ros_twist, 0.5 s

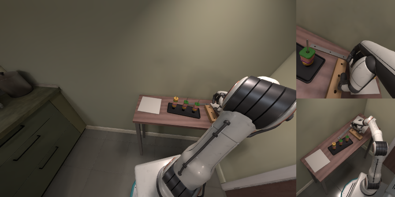R 433 -492 90, 3 9 -100, 90 -44 -2, 27, tips 24 33 155, 23 100 156, 8 62 105, -14 58 92, -30 56 82. Base. Camera 21 137 683, 71 -15 -69, -21 -98 0

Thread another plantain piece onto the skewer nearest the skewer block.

twist: {linear: {x: -0.024, y: -0.211, z: -0.071}, angular: {x: 0.00, y: -0.01, z: -0.02}}
gripper: {position: 0.026}
thumb: {thumb_x: 0.000, thumb_y: 0.000, thumb_z: 0.000}
index: {index_x: 0.000, index_y: 0.000, index_z: 0.000}
middle: {middle_x: 0.000, middle_y: 0.000, middle_z: 0.000}
ring: {ring_x: 0.000, ring_y: -0.001, ring_z: 0.002}
little: {little_x: -0.001, little_y: -0.001, little_z: 0.003}
cmd_vel: {linear: {x: 0.000, y: 0.000}, angular: {z: 0.000}}
